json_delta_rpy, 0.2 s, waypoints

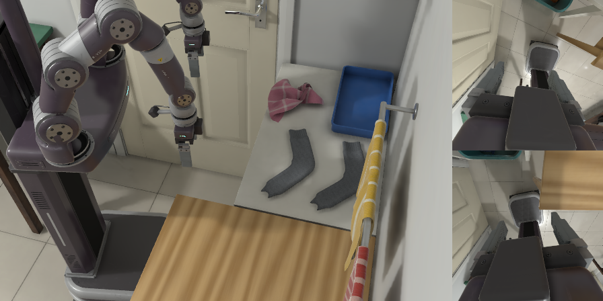R 342 -66 964, 0 0 -100, 0 -100 0, 94. L 331 245 1027, 0 0 -100, 0 -100 0, 94. Base. Camera 578 -1030 2070, -9 65 -75, 100 9 -4

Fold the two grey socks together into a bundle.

{"right": {"position": {"x": -0.1, "y": -0.2, "z": 0.2}, "rotation": {"roll": -0.1, "pitch": 0.1, "yaw": 0.0}}, "left": {"position": {"x": 0.1, "y": 0.1, "z": 0.1}, "rotation": {"roll": -0.1, "pitch": 0.1, "yaw": 0.0}}, "base": {"forward": 21.5, "left": 17.7, "turn_left": -0.8}}
